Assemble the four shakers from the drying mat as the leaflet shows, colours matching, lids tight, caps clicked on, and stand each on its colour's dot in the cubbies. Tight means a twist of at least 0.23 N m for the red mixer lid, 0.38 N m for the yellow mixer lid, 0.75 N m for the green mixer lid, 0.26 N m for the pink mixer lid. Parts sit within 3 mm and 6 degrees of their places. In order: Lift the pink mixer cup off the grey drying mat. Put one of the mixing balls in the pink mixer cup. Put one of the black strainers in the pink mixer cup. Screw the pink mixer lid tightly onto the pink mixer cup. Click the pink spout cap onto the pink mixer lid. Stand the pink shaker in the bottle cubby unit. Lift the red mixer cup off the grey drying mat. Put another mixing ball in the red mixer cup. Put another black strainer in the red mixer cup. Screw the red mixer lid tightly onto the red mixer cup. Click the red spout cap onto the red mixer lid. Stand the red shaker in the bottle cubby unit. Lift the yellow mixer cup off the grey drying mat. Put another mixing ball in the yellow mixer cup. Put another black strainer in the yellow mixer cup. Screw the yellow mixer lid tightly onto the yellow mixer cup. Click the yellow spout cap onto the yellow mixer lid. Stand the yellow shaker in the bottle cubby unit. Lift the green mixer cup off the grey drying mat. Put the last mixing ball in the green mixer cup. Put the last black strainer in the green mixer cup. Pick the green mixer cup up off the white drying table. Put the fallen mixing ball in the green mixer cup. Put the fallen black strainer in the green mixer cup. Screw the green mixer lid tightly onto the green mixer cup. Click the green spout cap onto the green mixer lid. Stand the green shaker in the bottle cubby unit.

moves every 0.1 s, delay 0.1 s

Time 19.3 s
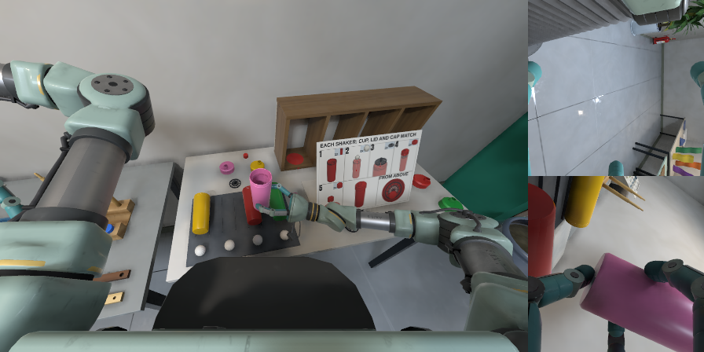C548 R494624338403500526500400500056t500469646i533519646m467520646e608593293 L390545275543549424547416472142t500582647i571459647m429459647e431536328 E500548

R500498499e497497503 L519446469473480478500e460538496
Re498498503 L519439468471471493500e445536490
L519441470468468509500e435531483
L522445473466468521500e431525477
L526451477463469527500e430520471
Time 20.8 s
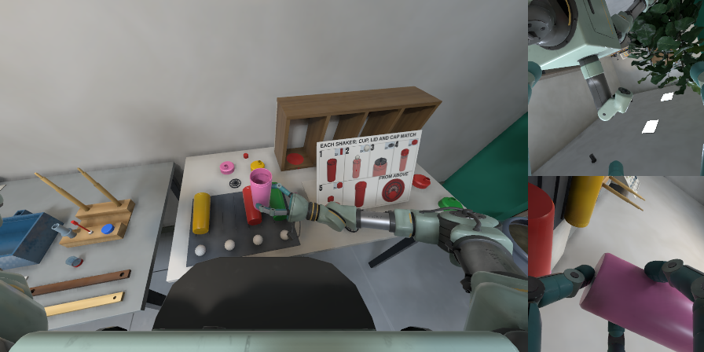C548 R494623338403500526500400500056t500469646i533519646m467520646e608593294 L427505273594530483511523597142t500582647i571459647m429459647e367557292 E500548

L505534538457470515500e465496426
L494537529465475513500e471494427
L487535518476482510500e477493430
L483529507486490508500e484489439
L484521499493496507500e490485450
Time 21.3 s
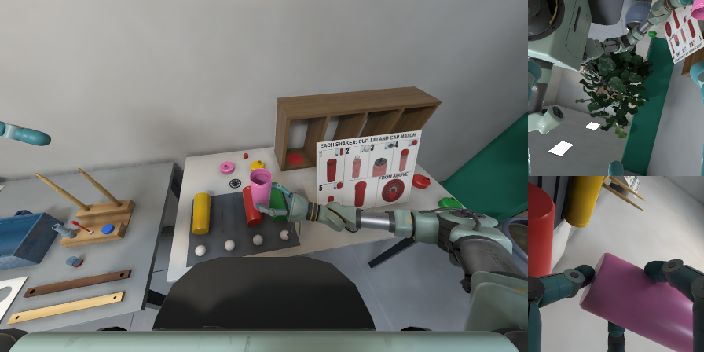C548 R494624338403501526500400500056t500469646i533519646m467520646e608593294 L427519286591542497472566569142t500582647i571459647m429459647e353556264 E500548

L485515495497501507500e493479460
L488511492499504508500e494476466
L491509492500506508500e497471469
L494507491500507508500e500468472
L497505492500508507500e502464477
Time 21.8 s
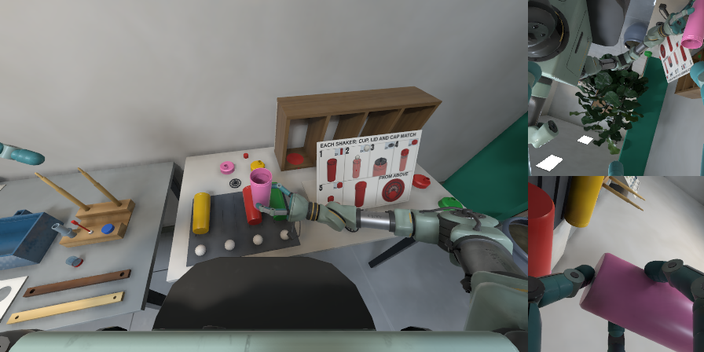C548 R494624338403500526500400500056t500469646i533519646m467520646e608593294 L421526285586551492467566568142t500582647i571459647m429459647e350546245 E500548

L499503493500510507500e503462484
L502502495500511507500e505460490
L506500497499513507500e507456496
L508499499499514506500e508459503
L510500500498515505500e510459509
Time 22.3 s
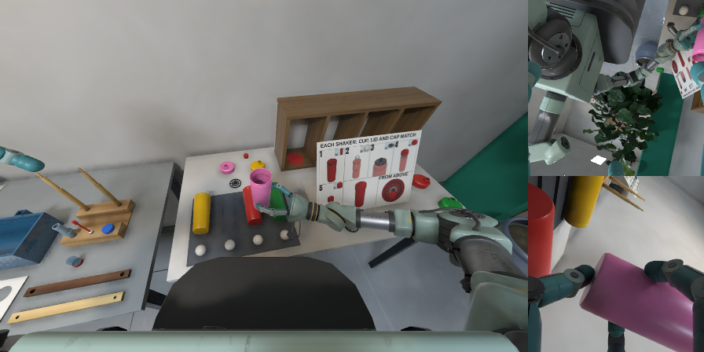C548 R494624338403500526500400500056t500469646i533519646m467520646e608593294 L421527283578559480471563572142t500582647i571459647m429459647e352531241 E500548

L512499501498515504500e511462514
L514500502497516503500e512463518
L515500503497516502500e513467523
L516500504496517501500e514469527
L518501505496517499500e515472530
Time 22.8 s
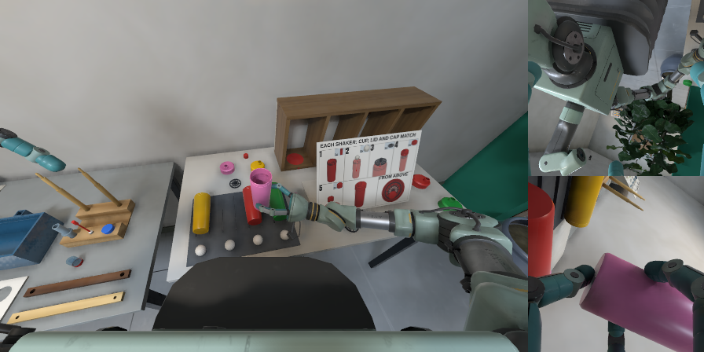C548 R494624338403500526500400500056t500469646i533519646m467520646e608593294 L425528284570561463483565574142t500582647i571459647m429459647e355520246 E500548

L518501505495518498500e516475533
L519502506495518497500e517478535
L519503506495517497500e517483537
L520504506495517496500e517486538
L520504506494516495500e517490538
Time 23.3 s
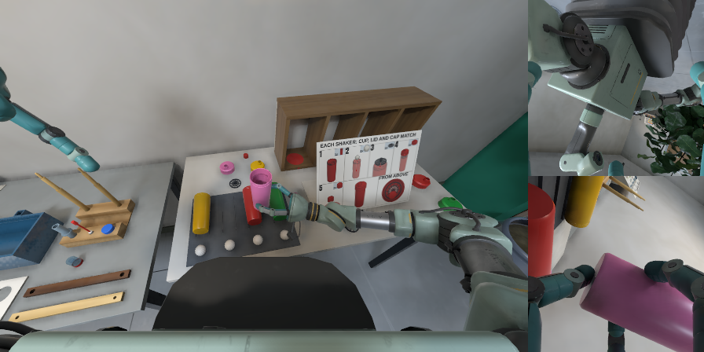C548 R494624338403500526500400500056t500469646i533519646m467520646e608593294 L432529286559555441505570571142t500582647i571459647m429459647e362509261 E500548

L519504505494516494500e517493538
L519505505494515493500e517496537
L518505505494514493500e517498537
L517505504493513493500e517500536
L517505504493513493500e517503535
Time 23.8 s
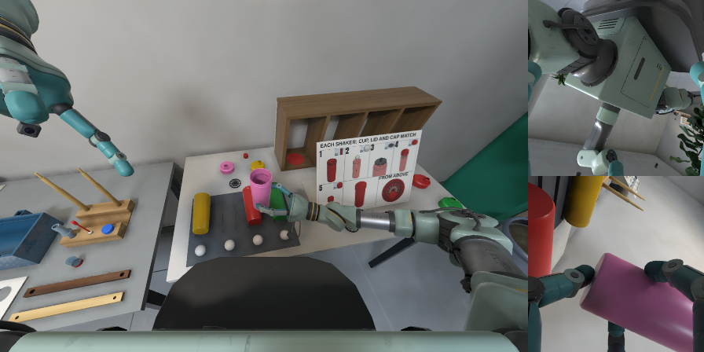C548 R494624338403500526500400500056t500469646i533519646m467520646e608593294 L439531288550546427524574563142t500582647i571459647m429459647e367507272 E500548

L516505503494512492500
L515506503494511492500
L514505502494510492500
L513505502494509493500
L512504501495508493500e512509525
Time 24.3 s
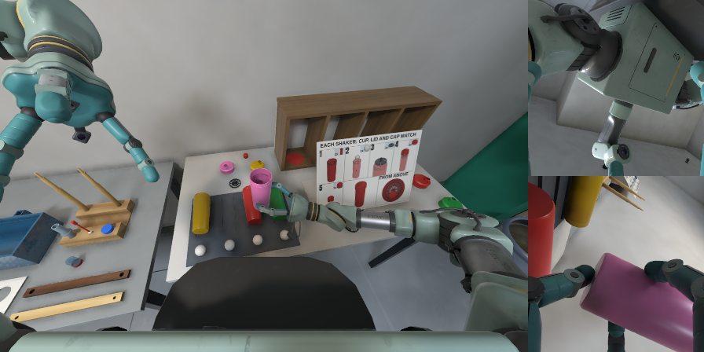C548 R494623338403500526500400500056t500469646i533519646m467520646e608593294 L445533289541533415542576550142t500582647i571459647m429459647e374508286 E500548

L511504501495507494500e511510523
L510503501496506494500e510511521
L509503501496506494500
L507502500497505495500
L506502499497504496500
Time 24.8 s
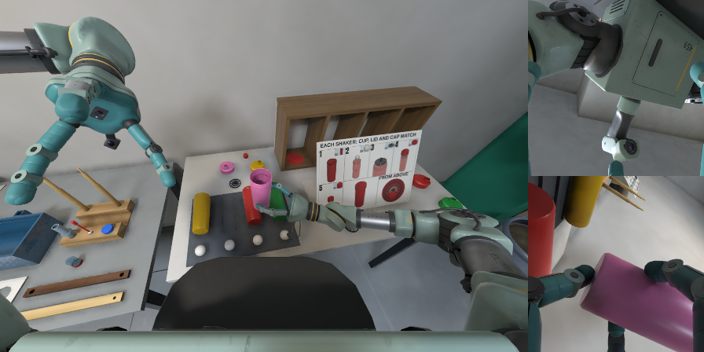C548 R494624338403500526500400500056t500469646i533519646m467520646e608593294 L448534290536525410552575541142t500582647i571459647m429459647e377511292 E500548

L505502499497503497500
Rt500508497 L504501499
L503500499499501498500
hold
hold
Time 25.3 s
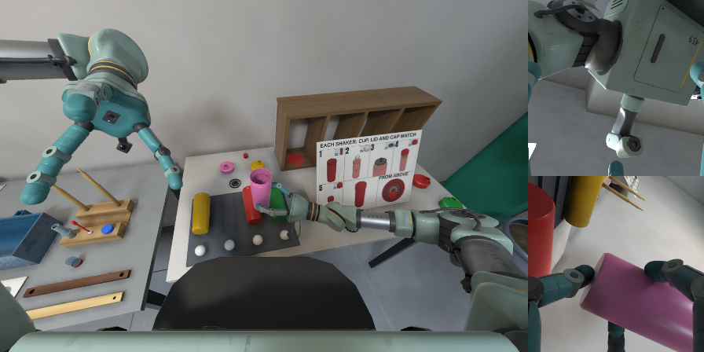C548 R494623338403500526500400500056t500469646i533519646m467520646e608593294 L450535290534521408556574537142t500582647i571459647m429459647e380513295 E500548

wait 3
L500500499501498498500
L500501500503496496500
L500502501505494494500e494498492
Ri466492486 L500502501507492492500
L501503503509489490500e491493485
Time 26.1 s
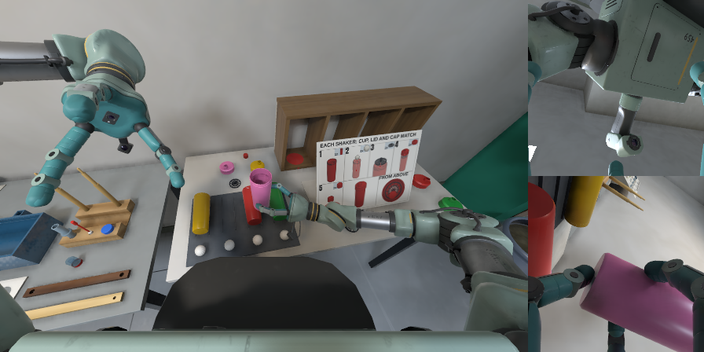C548 R494623338403500526500400500056t500469645i533519646m467520646e608593294 L450535291537521410557571541142t500582647i571459647m429459647e378513294 E500548

L501503505511487488500e488493481
L501504508513484486500e486493476
L501504511516481485500e484495473
L500504515518479483500e482497470
Rt500508498 L499502519520476482500e480498466
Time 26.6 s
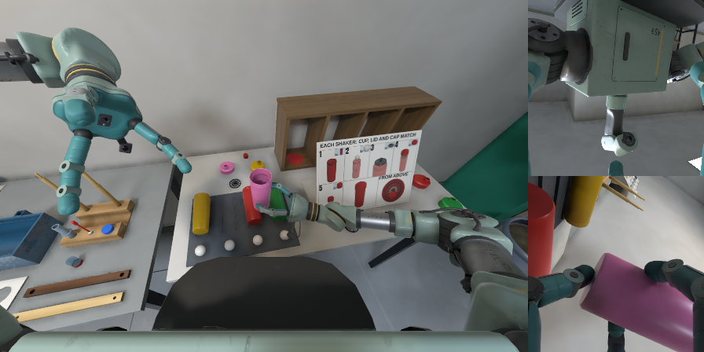C548 R494624338403500526500400500056t500469645i533519646m467520646e608593294 L451537294556526422559554560142t500582647i571459647m429459647e373511286 E500548

L497501524521474482500e480500464
L495500529522471482500e479503462
L492499534523469482500e479507461
L488498539524466482500e478511459
L483498543524464483500e479515460
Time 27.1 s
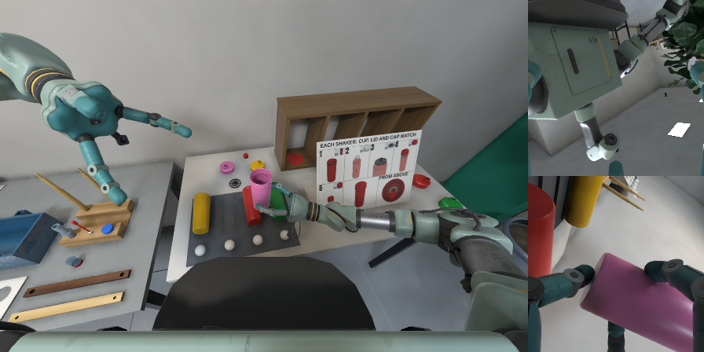C548 R494624338403500526500400500056t500469646i533519646m467520646e608593294 L450538305585526455541520589142t500582647i571459647m429459647e365511271 E500548

L478498546523462484500e479520461
L472499548522461486500e481524464
L466502549520460488500e482528466
L461507549517460491500e484532470
L458513548513460493500e485535473
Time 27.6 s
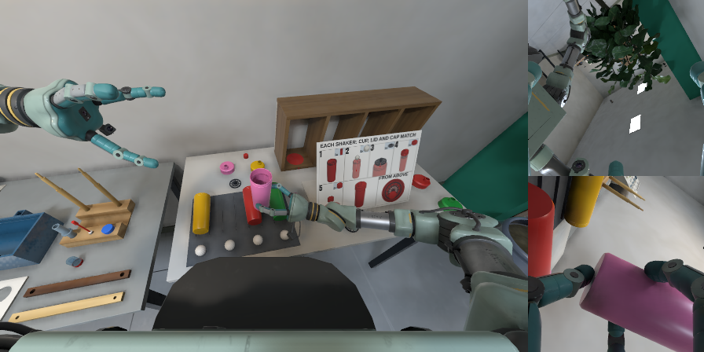C548 R494624338403500526500400500056t500469646i533519646m467520646e608593294 L440538327598509515487483598142t500582647i571459647m429459647e355522253 E500548

L457519545509461495500e487537477
L457526541506463496500e489538482
L460533537502466498500
L464539532498469500500
L470545527495472502500
